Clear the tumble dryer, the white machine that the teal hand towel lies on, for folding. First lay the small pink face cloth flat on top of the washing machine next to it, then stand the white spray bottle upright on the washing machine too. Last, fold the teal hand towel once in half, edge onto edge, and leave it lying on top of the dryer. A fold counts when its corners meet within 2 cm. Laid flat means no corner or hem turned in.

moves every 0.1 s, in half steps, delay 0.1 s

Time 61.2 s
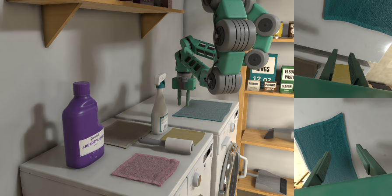C514 R554584648492598484409500542069e637537606 L546596595500600500591500459030e569544504

R543532609513498495500 L489506549e487502547
R545534609513498495500 L489506549e487502547
R545534609511500495500 L491506549e487500547
R545532609511500495500 L491506551e487500547
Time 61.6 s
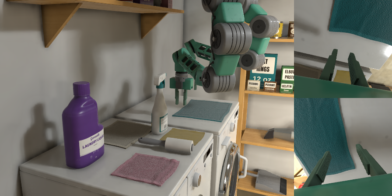C514 R563591669495599491409500541069e630538606 L543598605500600500591500459030e567545514

R545532609513498495500 L491506551500498500500e489498547
R544530605513498495500e480508518 L489506547e489498545
R537526590511500495500e472508535 L490504541e493496525
R529520571e484504522 L493504531e493498527
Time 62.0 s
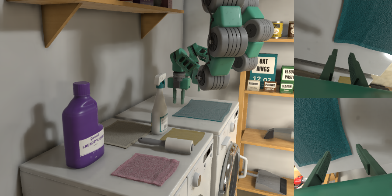C514 R572597690498600497408499540069e622540611 L541599615500600500592500460030e564545524

R514512542504500496500e488506521 Le496498516
L499500506
R500500502
hold
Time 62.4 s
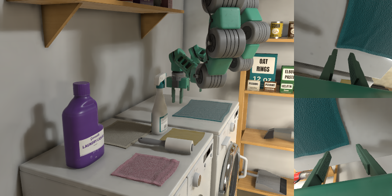C514 R576600700500600500408500540069e619541616 L541600619500600500592500460030e563544528

L500500500
hold
hold
L500502498
hold
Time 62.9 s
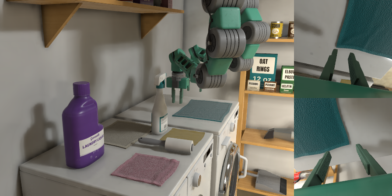C514 R576600700500600501409500540069e620541616 L541600619500600500592500460030e563544528

hold
hold
R498518500500500502460e500490500 L500516500e500488496
R498536500 L500536500502500502500e501492494
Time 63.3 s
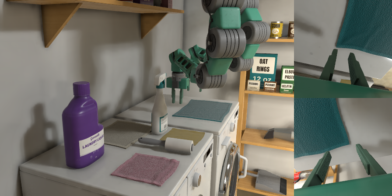C514 R576600700500600501408500540069e620541616 L541600619500600500592500460030e563544528

R500556498e500498498 L500556500e500502496
R500564498498500500500e500510502 L502564500e500506498
R500560498 L500558502
R498548500 L500548500
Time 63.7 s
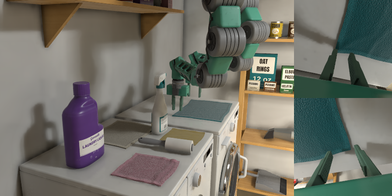C514 R576611700500600499408500540055e619541616 L541611619499600500592501460030e564544527

R498534500 L500534500
R500522500 L500522500
hold
L500504500
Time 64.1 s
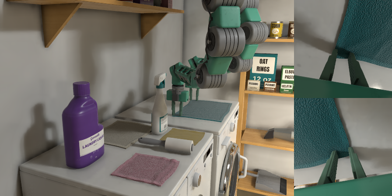C514 R576617700500600500408500540029e619542617 L541617619499600501592501460030e564544527

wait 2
R500504498500500500490 L500506498500500500490
R500506498500500500490 L500506498500500500490
R500506498500500500490 L500506498498500500490
R500508498 L500508498
L500508496500500500490
R500510498500500502490 L500508496500500500490
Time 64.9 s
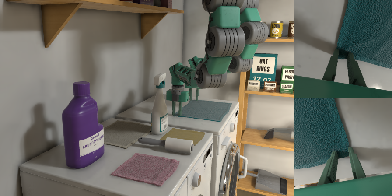C514 R576618700500600500409500540026e619542617 L540618620499600500592501460020e563544528

R502508496500500502490 L500508496500500500492
R502508498500500500492 L500508496500500500494
R502508496500500500494 L502508496498500500495
R500508498
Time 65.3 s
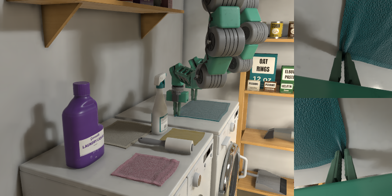C514 R576618700499600500409499540008e619543617 L540618620499600501592501460009e564544528

hold
L501508494
hold
R502506496498500500490
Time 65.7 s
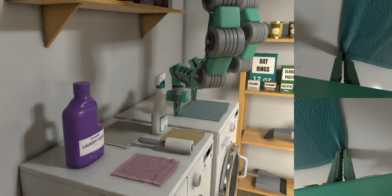C514 R576618700499600500409499540006e619543617 L540618620499600500591501460007e563544528

hold
hold
R513492493500500498500 L511492489500500498500
R523474488 L522476484498500498500
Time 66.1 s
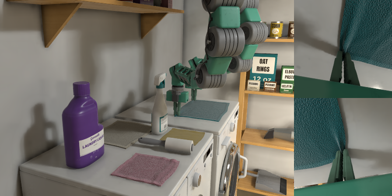C514 R576618700499600500409499540004e619543617 L540618620499600500592501460007e563544528

R536456482500498498500 L534456481
R540442482 L540442482
R546440481 L546440481
R551444477 L551444477
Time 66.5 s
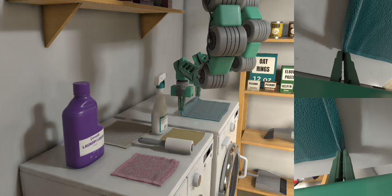C514 R583609697500600500408500540004e621541611 L547609616500600500591500460007e565544524

R555450477 L555450475
R559458476 L559458476
R565476472 L565478472
R569494471 L569494471
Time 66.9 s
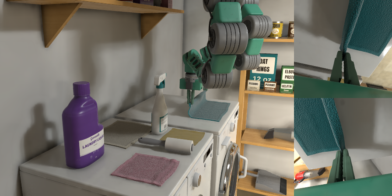C514 R594600692500600500408500540004e623537603 L559599611500600500592500460007e567542518

R569514471 L569514471
R565528472 L563526474
R552530479 L553532477
R540526484 L542526482
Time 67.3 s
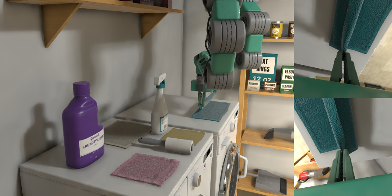C514 R608603686500600500408500540004e622535594 L572602606500600500591500460007e567542512

R523516490 L523516490
hold
hold
hold
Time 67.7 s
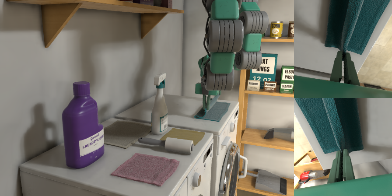C514 R612605684500600500408500540004e621535591 L576605604500600500592500460007e567542510

hold
L500500500
hold
R502502502
Re500510498 Le498510498
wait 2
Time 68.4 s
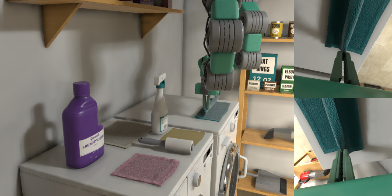C514 R612606685500600500408500540004e621535591 L576605604500600500591500460007e567543510

hold
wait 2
R506506497 L506506497500498500500
R513514493 L515514495
R519522490 L521522492
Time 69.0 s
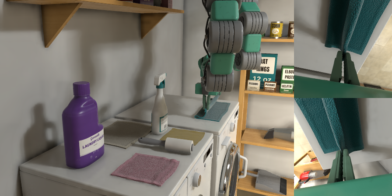C514 R612606685500600500408500540004e620535591 L577605604500600500592500460007e567544510

R523526490 L525526491
R527526491 L527528489
R527526491 L527528491
R521524490 L525524492
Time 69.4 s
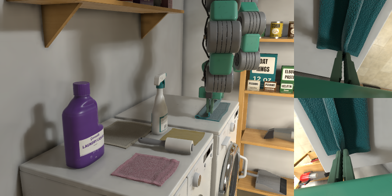C514 R617611683500600500408500540004e619535589 L581610602500600500592500460007e567544509

R517518494 L519520494
R510508497 L511512495
hold
R500500500
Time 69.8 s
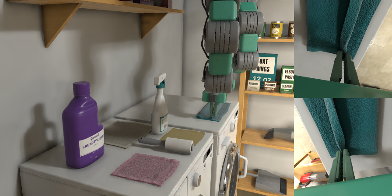C514 R620614681500600500408500540004e617536588 L585615601500600500592500460007e567544508

hold
hold
hold
R500500500500500500531 L500500500500500500528
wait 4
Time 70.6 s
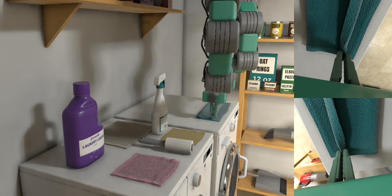C514 R620614681500600500408500540007e617536588 L585615601500600500592500460011e567544508

hold
hold
hold
hold
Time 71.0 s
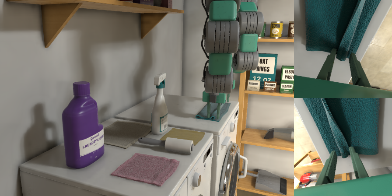C514 R620614681500600500408500540035e617536588 L585615600500600500592500460035e567544508

hold
L500498500
R502490498 L502488500
R504476498 L504474498
R508454497502500500500 L506456497
